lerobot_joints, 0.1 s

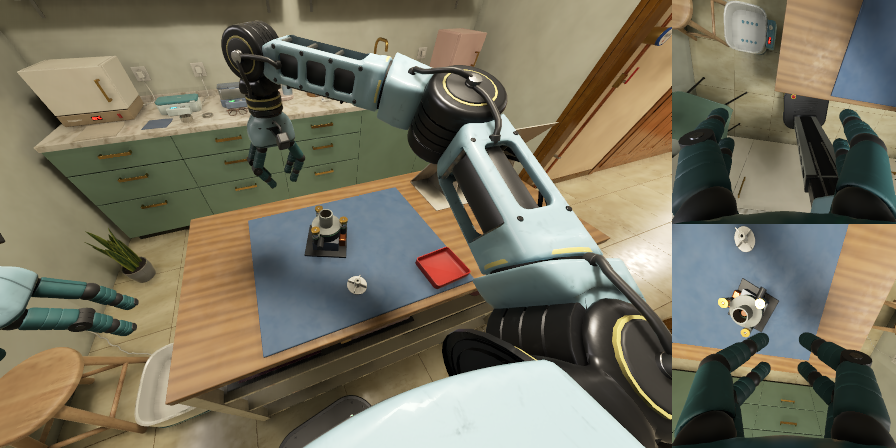R joints 112 23 -98 66 -72 98 133, 555 -128 297, 0 0 -100, -1 100 0, 31, tips 19 -23 131, 19 23 131, -19 23 131, -19 -23 131. L joints 130 63 -104 126 -63 98 -27, 352 214 295, 0 0 -100, 0 -100 0, 112, tips 19 66 131, 19 -66 131, -19 -66 131, -19 66 131. Torso joints 744. Base. Head -28 47. Camera 125 -37 585, 60 -33 -73, -47 -88 0
{"right_j1.pos": 111.8, "right_j2.pos": 22.7, "right_j3.pos": -98.3, "right_j4.pos": 66.4, "right_j5.pos": -71.9, "right_j6.pos": 98.2, "right_j7.pos": 133.2, "right_grip.pos": 27, "right_thumb_x.pos": 18.6, "right_thumb_y.pos": -23.3, "right_thumb_z.pos": 131.2, "right_index_x.pos": 18.6, "right_index_y.pos": 23.5, "right_index_z.pos": 131.0, "right_middle_x.pos": -18.6, "right_middle_y.pos": 23.5, "right_middle_z.pos": 131.0, "right_ring_x.pos": -18.6, "right_ring_y.pos": -23.5, "right_ring_z.pos": 131.0, "left_j1.pos": 130.1, "left_j2.pos": 62.9, "left_j3.pos": -103.7, "left_j4.pos": 125.8, "left_j5.pos": -62.5, "left_j6.pos": 97.6, "left_j7.pos": -27.4, "left_grip.pos": 100, "left_thumb_x.pos": 18.6, "left_thumb_y.pos": 66.1, "left_thumb_z.pos": 131.0, "left_index_x.pos": 18.6, "left_index_y.pos": -66.1, "left_index_z.pos": 131.1, "left_middle_x.pos": -18.6, "left_middle_y.pos": -66.1, "left_middle_z.pos": 131.1, "left_ring_x.pos": -18.6, "left_ring_y.pos": 66.1, "left_ring_z.pos": 131.0, "t1.pos": 744.3, "forward.pos": 0.0, "left.pos": 0.0, "turn_left.pos": 0.0, "pan.pos": -28.3, "tilt.pos": 46.5}

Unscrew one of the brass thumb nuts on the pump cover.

{"right_j1.pos": 111.7, "right_j2.pos": 22.8, "right_j3.pos": -98.6, "right_j4.pos": 65.4, "right_j5.pos": -71.9, "right_j6.pos": 98.3, "right_j7.pos": 134.0, "right_grip.pos": 27, "right_thumb_x.pos": 18.6, "right_thumb_y.pos": -23.1, "right_thumb_z.pos": 131.2, "right_index_x.pos": 18.6, "right_index_y.pos": 23.9, "right_index_z.pos": 131.4, "right_middle_x.pos": -18.6, "right_middle_y.pos": 23.9, "right_middle_z.pos": 131.4, "right_ring_x.pos": -18.6, "right_ring_y.pos": -23.9, "right_ring_z.pos": 131.4, "left_j1.pos": 130.1, "left_j2.pos": 62.9, "left_j3.pos": -103.7, "left_j4.pos": 125.8, "left_j5.pos": -62.5, "left_j6.pos": 97.6, "left_j7.pos": -27.4, "left_grip.pos": 100, "left_thumb_x.pos": 18.6, "left_thumb_y.pos": 66.1, "left_thumb_z.pos": 131.0, "left_index_x.pos": 18.6, "left_index_y.pos": -66.1, "left_index_z.pos": 131.1, "left_middle_x.pos": -18.6, "left_middle_y.pos": -66.1, "left_middle_z.pos": 131.1, "left_ring_x.pos": -18.6, "left_ring_y.pos": 66.1, "left_ring_z.pos": 131.0, "t1.pos": 744.3, "forward.pos": 0.0, "left.pos": -0.1, "turn_left.pos": 0.0, "pan.pos": -28.2, "tilt.pos": 46.5}
